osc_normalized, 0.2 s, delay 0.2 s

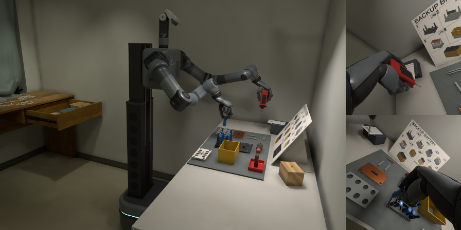R 471 14 165, -1 1 -100, 100 -2 -1, 9, tips 16 35 123, 25 62 124, 6 59 124, -14 42 56. L 694 285 243, 1 1 -100, -99 -16 -2, 36, tips 13 -21 123, 26 -72 125, 6 -74 125, -14 -67 121. Base. Camera 654 -1564 613, -31 91 -28, 94 33 3

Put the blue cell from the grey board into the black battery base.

[-0.008, -0.141, 0.005, 0.000, 0.003, -0.024, 1.00, 0.000, 0.000, 0.000, 0.000, 0.000, 0.000, 0.000, 0.000, 0.000, 0.000, 0.000, 0.000, 0.000, 0.000, 0.000, 0.000, 0.000, 0.000, 0.56, 0.000, 0.000, 0.000, 0.000, 0.000, 0.000, 0.000, 0.000, 0.000, 0.000, 0.000, 0.000, 0.000, 0.000, 0.000]
